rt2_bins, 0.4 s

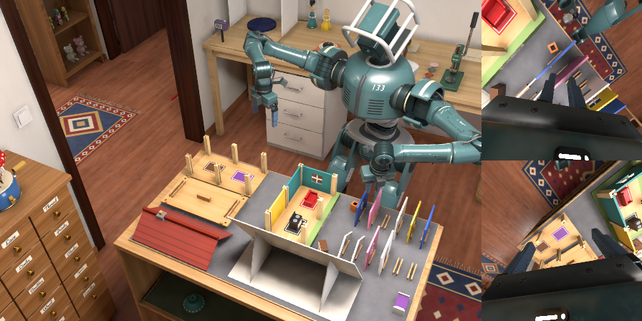R 400 -257 296, 0 1 -100, 18 98 1, 110. L 363 221 175, -15 -17 -98, -76 65 0, 24. Base. Camera 1546 820 1419, -52 -56 -65, -69 72 -6

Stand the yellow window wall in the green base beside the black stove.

0 128 128 128 128 128 128 0 125 174 128 119 135 71 199 128 128 128
